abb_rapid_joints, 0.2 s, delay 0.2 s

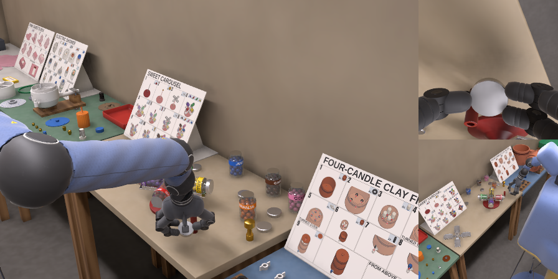R joints 77 83 -100 112 -44 5 -31, 628 -478 51, 27 41 -87, -84 54 0, 34, tips 0 -30 159, 15 27 160, -15 27 160. Torso joints 751. Base. Camera -6 -1582 899, 50 76 -41, 82 -57 -5
MoveAbsJ [76.9,83.1,-100.1,112.4,-43.7,4.7,-31.3], vmax, fine, tool0;
g_MoveTo 34.5;
Set_thumb [0.0,-29.6,158.9];
Set_index [15.2,27.4,160.3];
Set_middle [-15.2,27.2,160.4];
Set_torso [750.8];
Set_base [0.0,0.0,0.0];

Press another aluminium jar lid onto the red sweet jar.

MoveAbsJ [69.4,91.3,-103.8,117.3,-17.6,10.2,-31.3], vmax, fine, tool0;
g_MoveTo 19.6;
Set_thumb [0.0,-22.7,155.9];
Set_index [15.2,21.5,158.1];
Set_middle [-15.2,21.3,158.3];
Set_base [-0.1,0.0,0.0];
